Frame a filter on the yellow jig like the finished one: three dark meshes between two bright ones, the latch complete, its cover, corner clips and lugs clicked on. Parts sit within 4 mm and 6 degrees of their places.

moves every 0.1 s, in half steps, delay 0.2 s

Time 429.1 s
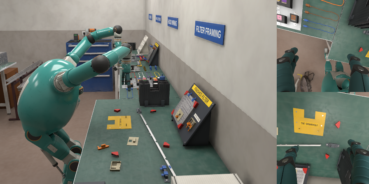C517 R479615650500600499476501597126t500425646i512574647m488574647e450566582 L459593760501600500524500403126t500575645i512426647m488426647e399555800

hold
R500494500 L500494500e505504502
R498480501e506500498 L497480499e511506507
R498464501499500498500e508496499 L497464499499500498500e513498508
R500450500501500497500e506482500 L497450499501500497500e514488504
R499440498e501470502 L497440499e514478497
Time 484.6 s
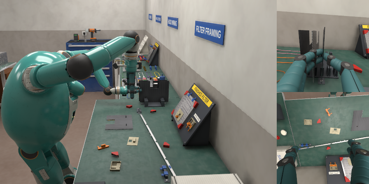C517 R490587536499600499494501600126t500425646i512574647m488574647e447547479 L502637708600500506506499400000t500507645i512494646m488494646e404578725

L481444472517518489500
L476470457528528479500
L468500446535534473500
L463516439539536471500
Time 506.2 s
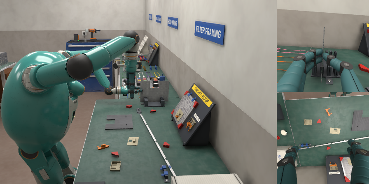C517 R490587536499600499494501600126t500425646i512574647m488574647e446547479 L503640715600501506506499400000t500507645i512493646m488493646e403579725

L492416485508510493500
L483440468518518487500
L474474452528526479500
L466500441535534473500e510518499
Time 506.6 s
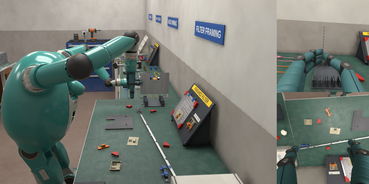C517 R490587536499600499494501600126t500425646i512574647m488574647e446547479 L502623713600498503503501400000t500507645i512493646m488493646e397569727

L462514432539538471500e520526497
L463514430539538471500
L463522434538538473500
L465520442539538471500
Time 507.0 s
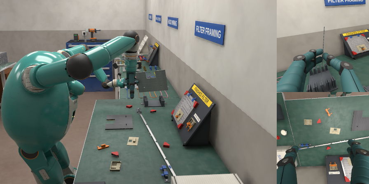C517 R490587536500600499494501600126t500425646i512574647m488574647e446547479 L496620701596483479484527405000t500507645i512493646m488493646e397570727

L467526448539538471500
L468528451539538471500
L468528451538538473500
L465530447538538473500
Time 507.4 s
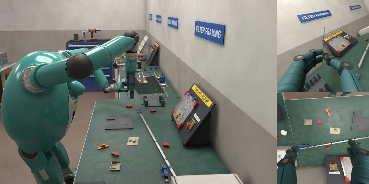C517 R490587536500600499494501600126t500425646i512574647m488574647e446547479 L488625687581475447469557424000t500507645i512493646m488493646e401577726

L465530447539538471500
L465530447539538471500
L467528448539538471500
L468528446539538471500
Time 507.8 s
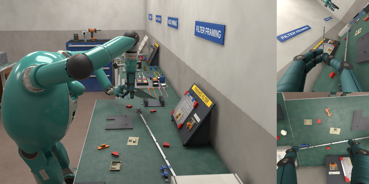C517 R490587536499600499494501600126t500425646i512574647m488574647e447547479 L480632675558479421467582454000t500507645i512493646m488493646e406581724

L467528448539538474500e525486491
L466528445539538474500e525480491
L467526448538536473500e520480493
L469524452534532475500e517480493
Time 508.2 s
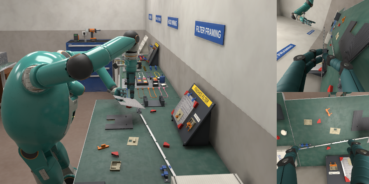C517 R490587536499600499494501600126t500425646i512574647m488574647e447547479 L472638663530495405478597488000t500507645i512493646m488493646e411581723

L478516465526524482500
L486510476516516488500
L492506489508508493500
hold
